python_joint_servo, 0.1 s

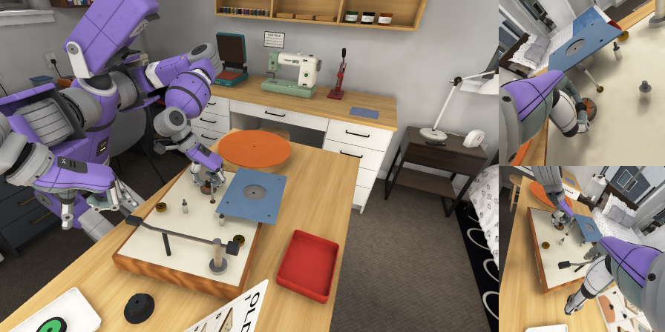R joints 139 94 -79 109 116 -84 -25, 395 -376 1067, 0 0 -100, 71 71 0, 70, tips 15 -12 123, 15 102 125, 6 44 74, -10 40 66. L joints 142 5 -109 106 69 -78 111, 486 -87 927, 0 0 -100, -100 -9 0, 7, tips 17 -30 106, 18 -60 108, 6 -44 74, -10 -41 66. Torso joints 356. Base. Camera 741 -649 1423, -19 80 -56, 97 25 3
right.servo_j([2.430, 1.647, -1.376, 1.902, 2.020, -1.474, -0.436])
right.gripper.move(0.070)
right.move_thumb(0.015, -0.012, 0.123)
right.move_index(0.015, 0.102, 0.125)
right.move_middle(0.006, 0.044, 0.074)
right.move_ring(-0.010, 0.040, 0.066)
left.servo_j([2.483, 0.083, -1.905, 1.852, 1.208, -1.370, 1.930])
left.gripper.move(0.007)
left.move_thumb(0.017, -0.030, 0.106)
left.move_index(0.018, -0.060, 0.108)
left.move_middle(0.006, -0.044, 0.074)
left.move_ring(-0.010, -0.041, 0.066)
torso.move(0.356)
base.move(0.000, 0.000, 0.000)

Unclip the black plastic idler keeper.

right.move_thumb(0.015, -0.011, 0.123)
right.move_index(0.016, 0.105, 0.124)
right.move_middle(0.006, 0.043, 0.075)
right.move_ring(-0.010, 0.040, 0.067)
left.servo_j([2.484, 0.083, -1.903, 1.852, 1.210, -1.371, 1.929])
left.gripper.move(0.000)
left.move_thumb(0.020, -0.047, 0.098)
left.move_index(0.022, -0.045, 0.098)
left.move_middle(0.006, -0.044, 0.071)
left.move_ring(-0.010, -0.041, 0.063)
